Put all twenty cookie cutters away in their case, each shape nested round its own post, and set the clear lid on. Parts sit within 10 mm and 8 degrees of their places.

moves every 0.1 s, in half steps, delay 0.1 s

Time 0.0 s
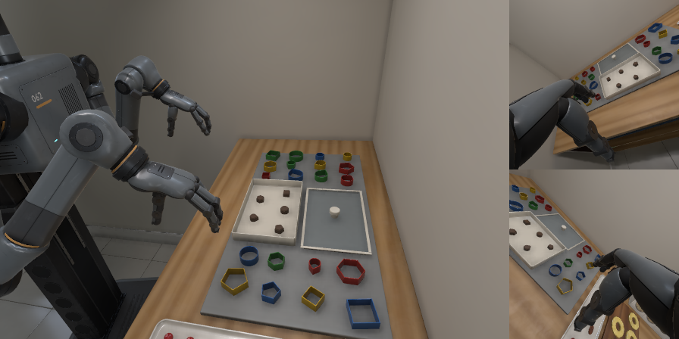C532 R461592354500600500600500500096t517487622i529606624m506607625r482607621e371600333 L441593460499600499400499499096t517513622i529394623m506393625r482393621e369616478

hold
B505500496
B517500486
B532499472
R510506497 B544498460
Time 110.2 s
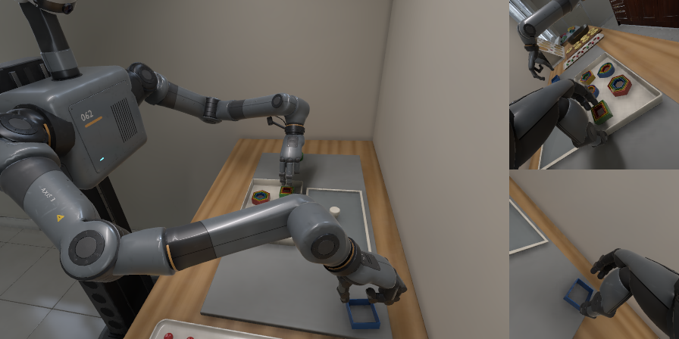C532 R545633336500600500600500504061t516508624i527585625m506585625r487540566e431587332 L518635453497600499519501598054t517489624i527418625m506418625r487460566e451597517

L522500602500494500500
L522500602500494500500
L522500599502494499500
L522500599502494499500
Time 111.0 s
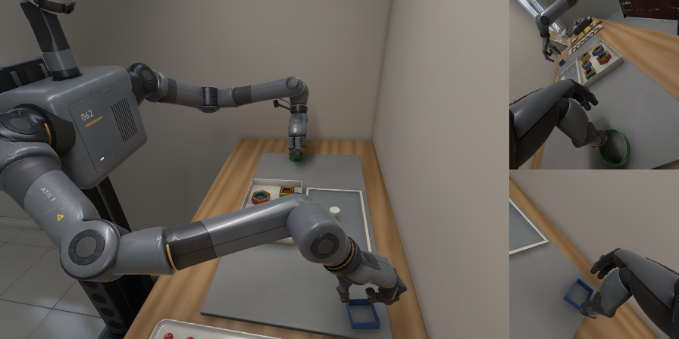C532 R545633336500600499600500504061t516508624i527585625m506585625r487540566e431587332 L529635497499600499510501599054t517489624i527418625m506418625r487460566e448589527

L510510538502498499500
L505510519
L502510509
L500508503
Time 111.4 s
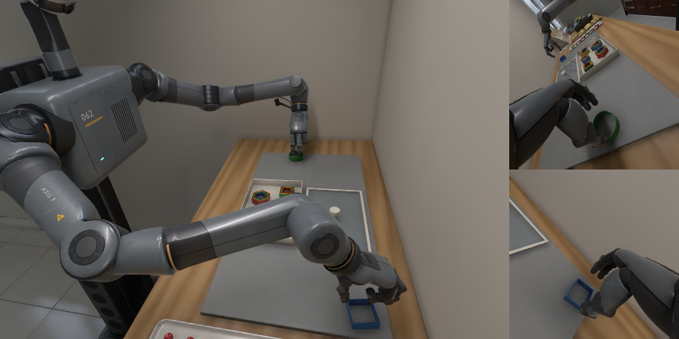C532 R545633336500600499600500504061t516508624i527585625m506585625r487540566e431587332 L530637504499600499509501600054t517489624i527418625m506418625r487460566e449587527

L498504501
R500498503
hold
R500500500 L500500500
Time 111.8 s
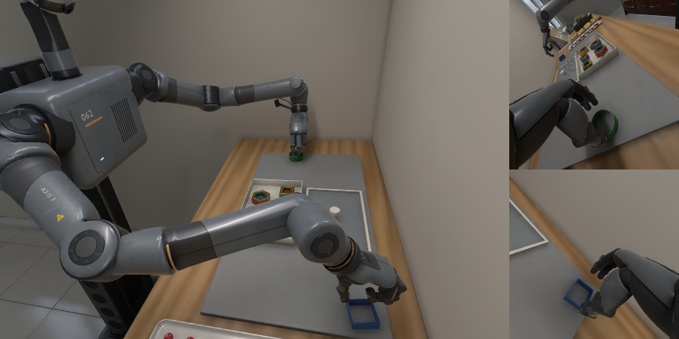C532 R545633336500600499600500504061t516508624i527585625m506585625r487540566e431587332 L530638504500600500509500600054t517489624i527418625m506418625r487460566e449587527

hold
Lt500503500i500497500m500498500
L501502502t500505500i501495500m500495500
L501504504t500505500
L501508504
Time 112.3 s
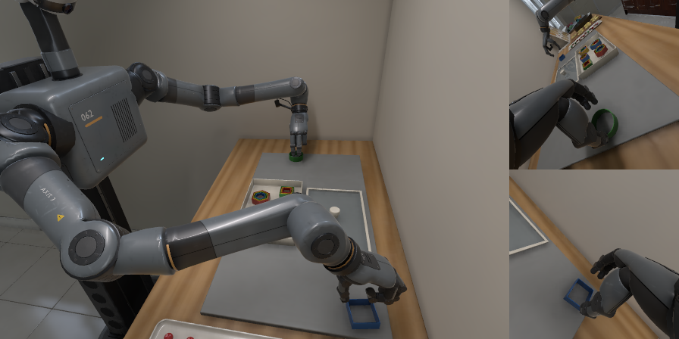C532 R545633336500600499600500504061t516508624i527585625m506585625r487540566e431587332 L531639505499600500509500600061t516492624i527414625m506414625r487460566e449587527

L501514502i500499500
L500518500
L500518500
L499518498
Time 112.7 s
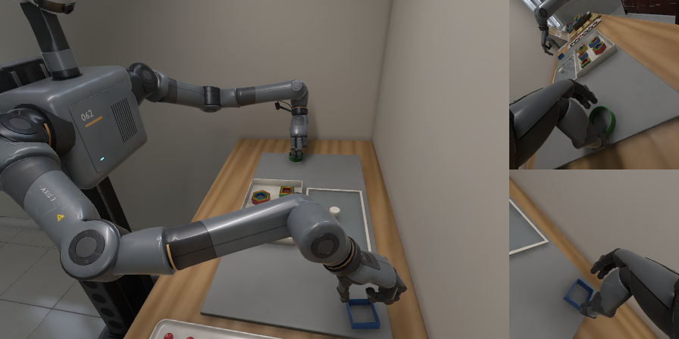C532 R545633336500600499600500504061t516508624i527585625m506585625r487540566e431587332 L531642505499600500509500600064t516494624i527413625m506413625r487460566e450588526

L499518498
L500512500
L501506502500498500500
hold
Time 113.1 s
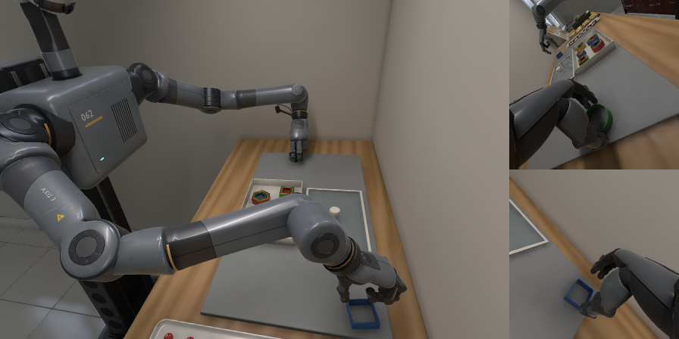C532 R545633336500600499600500504061t516508624i527585625m506585625r487540566e431587332 L531645505499600500509500600064t516494624i527413625m506413625r487460566e450589525

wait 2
Lt500495500i500505500m500505500
hold
Lt500495500i500505500m500505500
Lt500496500i500505500m500505500
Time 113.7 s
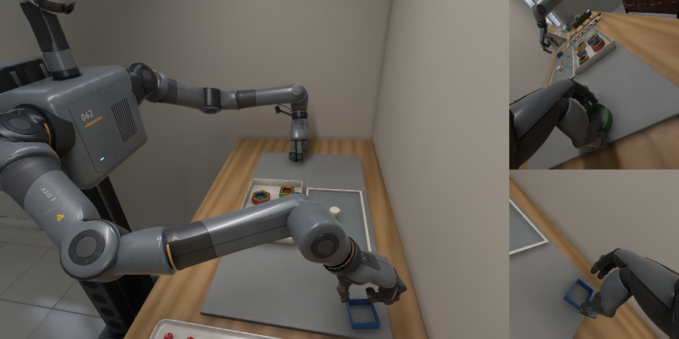C532 R545633336500600499600500504061t516508624i527585625m506585625r487540566e431587332 L531645505499600500508500600058t516491624i527417625m506416625r487460566e450589525

Lt500501500i500505500m500505500
Lt501497500i500501500m500501500
Lt501491500i500501500m500502499r500500499
Lt501486499i500503500m500503499r500500497
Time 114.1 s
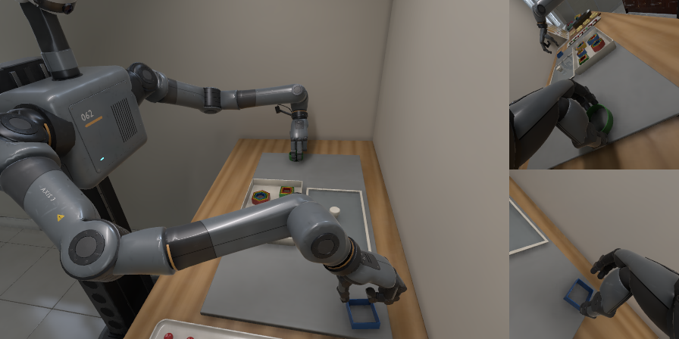C532 R545633336500600499600500504061t516508624i527585625m506585625r487540566e431587332 L531645505499600500508500600055t516491624i527420625m506420625r487460566e450589525

L499494498i500505500m500505499
L499486498t500488499i499507499m500507499r500500497
L500474500r500500497
L500462500r500500497
